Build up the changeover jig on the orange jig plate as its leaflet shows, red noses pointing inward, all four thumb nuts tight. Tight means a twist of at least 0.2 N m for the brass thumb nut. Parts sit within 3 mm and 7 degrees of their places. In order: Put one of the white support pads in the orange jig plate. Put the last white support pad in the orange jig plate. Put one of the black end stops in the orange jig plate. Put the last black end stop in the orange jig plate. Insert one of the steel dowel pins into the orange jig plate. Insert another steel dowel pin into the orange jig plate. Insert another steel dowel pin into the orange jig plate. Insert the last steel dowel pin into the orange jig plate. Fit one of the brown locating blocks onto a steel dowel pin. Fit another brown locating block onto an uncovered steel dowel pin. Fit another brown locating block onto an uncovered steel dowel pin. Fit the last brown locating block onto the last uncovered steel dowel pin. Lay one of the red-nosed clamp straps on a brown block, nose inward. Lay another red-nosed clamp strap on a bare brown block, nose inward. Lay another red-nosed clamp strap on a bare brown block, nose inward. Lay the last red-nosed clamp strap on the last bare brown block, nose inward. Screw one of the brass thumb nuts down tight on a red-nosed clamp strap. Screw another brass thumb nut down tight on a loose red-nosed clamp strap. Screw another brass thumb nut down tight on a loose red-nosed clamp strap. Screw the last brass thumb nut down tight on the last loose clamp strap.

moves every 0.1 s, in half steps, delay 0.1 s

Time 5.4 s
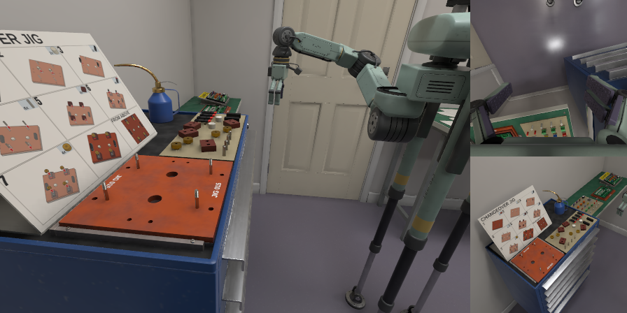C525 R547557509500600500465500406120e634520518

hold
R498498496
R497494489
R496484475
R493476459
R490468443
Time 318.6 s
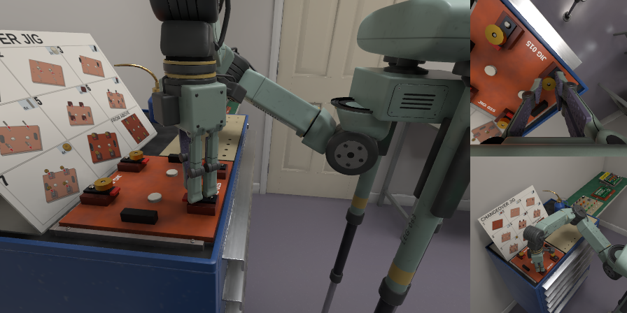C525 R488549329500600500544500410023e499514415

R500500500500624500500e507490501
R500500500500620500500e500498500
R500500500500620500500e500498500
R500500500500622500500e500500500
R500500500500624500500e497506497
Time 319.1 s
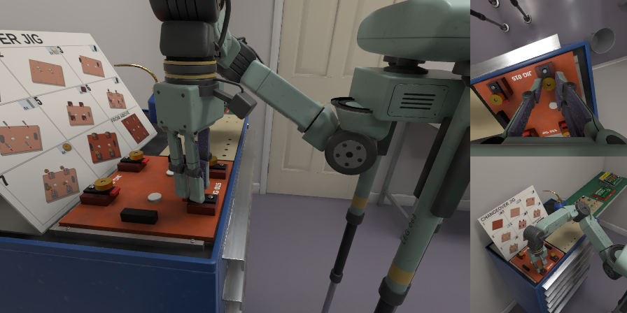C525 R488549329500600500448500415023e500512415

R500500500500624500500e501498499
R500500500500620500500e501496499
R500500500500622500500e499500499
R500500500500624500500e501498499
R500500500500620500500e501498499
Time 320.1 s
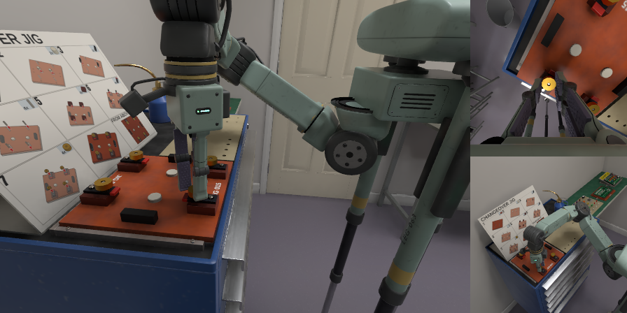C525 R488549329500600500478500598023e500512415

R500500500500620500500e497504500
R501500501500622500500e501498501
R501500501500620500500e506494502
R501500501500612500500
R501500501500570500500e516478503
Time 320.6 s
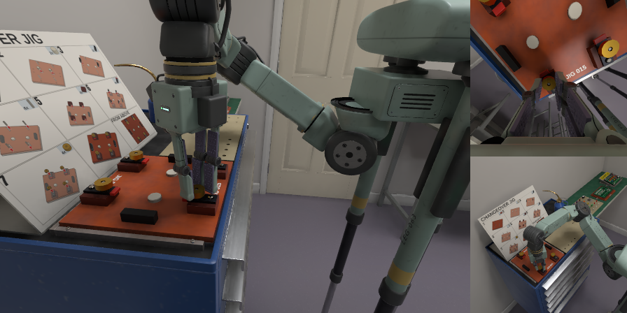C525 R488549329500600500571500570023e500511415

R501500501500528500500
hold
hold
R501498501500498500510e493508499
R501498501500488500509e486520498
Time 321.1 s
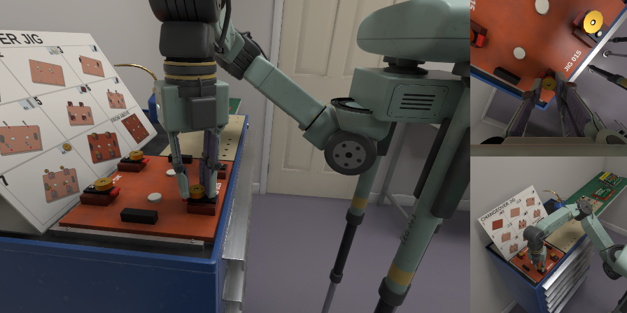C525 R488549329500600500590500544023e502508416

R500500500500448500500
R500502500500404500500
R499502499500382500500e464556484
R500500500500380500500
R500500500500380500500e485524490
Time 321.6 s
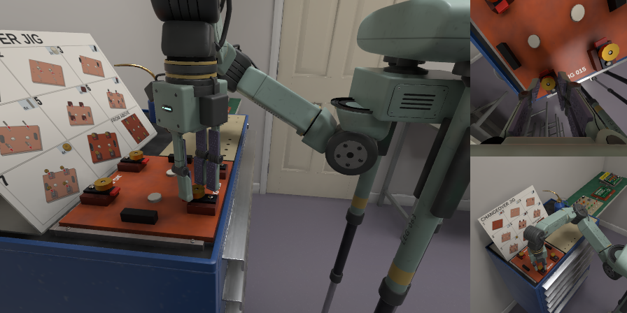C525 R488549329500600500539500592032e494521413

R500500500500380500500e497504497
R500500500500380500500e503494500
R500500500500380500500e503494500
R500500500500380500500e500500497
R500500500500378500500e500500497
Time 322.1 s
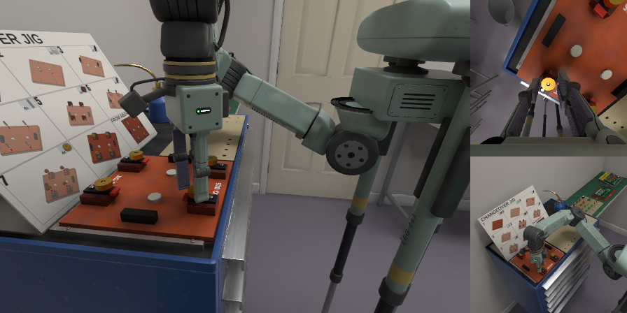C525 R488549329500600500444500583032e494521413

R500500500500378500500e503494500
R500500500500376500500e501496501
R500500500500378500500e499502499
R500500500500378500500e501498501
R500500500500380500500e503496503
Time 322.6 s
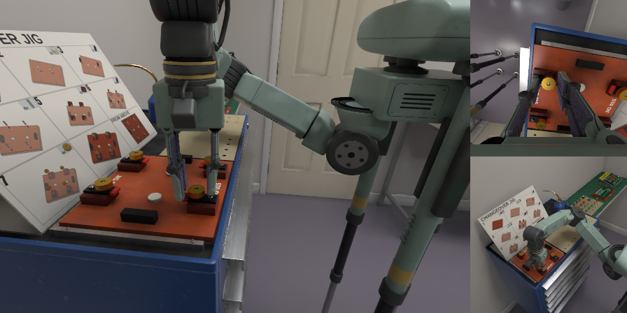C525 R488549329500600500401500484032e494521413

R501500501500380500500e499504499
R500500500500380500500e499504499
R500500500500378500500e499502499
R500500500500378500500e499502499
R500500500500380500500e501496501
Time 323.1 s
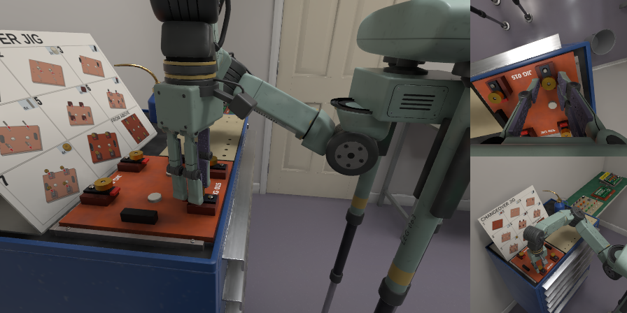C525 R488549329500600500471500404032e494521413

R500500500500380500500e501496501
R500500500500380500500e499504499
R500500500500378500500e499504499
R500500500500388500482e496508496
R500500500500430500500
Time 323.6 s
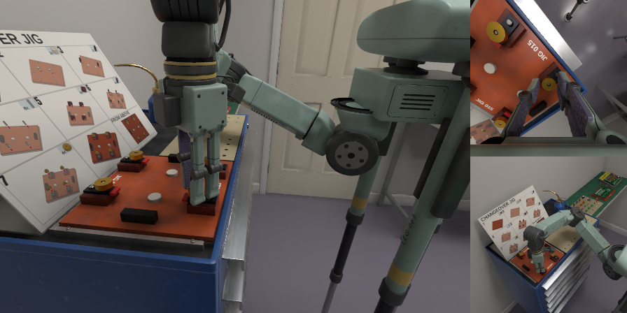C525 R488549329500600500574500432032e494522413

R500502500500472500500
hold
hold
hold
hold
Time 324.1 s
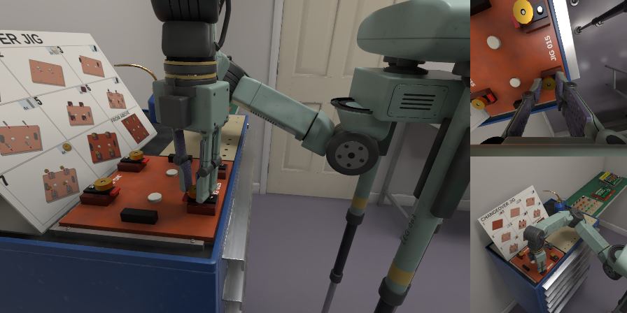C525 R488549329500600500591500459024e493523412

hold
R501502499500508500500
R501502499500546500500
R501502499500588500500
R500502500500608500500e529450515
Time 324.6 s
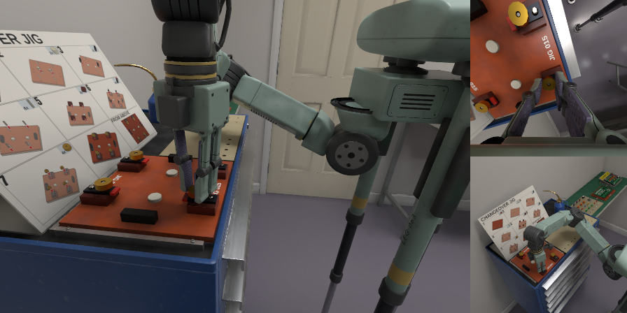C525 R488549329500600500579500439023e495519413

R500502500500612500500
R500502500500616500500e520470507
R500502500500612500500e504496501
R499502499500612500500e499502499
R499502499500614500500e497502500
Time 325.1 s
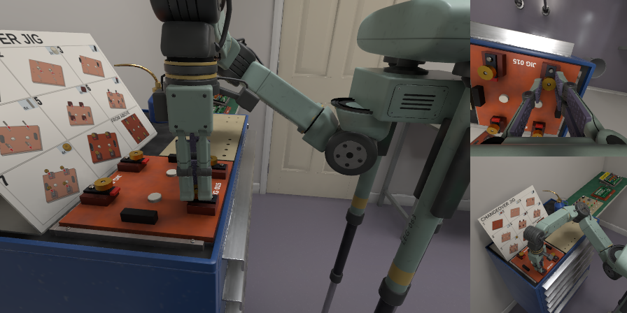C525 R488549329500600500498500400023e499513415

R499502499500612500500e499502501
R500500500500610500500e501500501
R500500500500612500500e501500501
R499500501500614500500e500500503
R499500501500616500500e500498503
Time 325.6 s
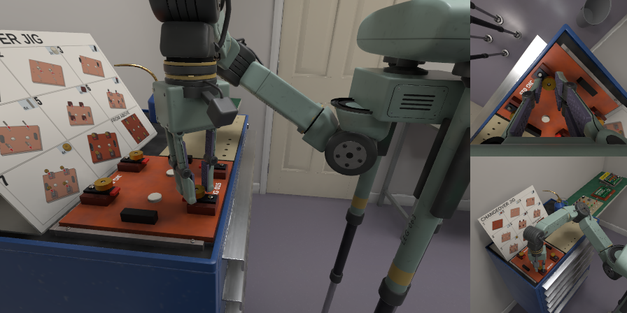C525 R488549329500600500413500451023e499513415

R499500501500614500500e500500500
R499500501501614501500e496506499
R499500501501612501500e500500500
R499500501500612500500e504494501
R499500501500612500500e500500500
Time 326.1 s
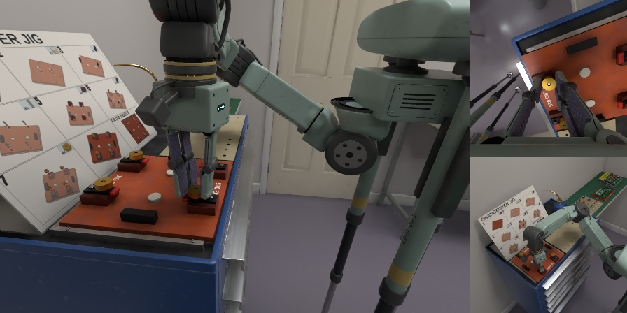C525 R488549329500600500415500552023e499513415

R500500503500614500500e496506499
R500500503501612501500e501498501
R499500501501616499500e501496499
R499500501501614499500e499502499
R501500501500614500500e504494498
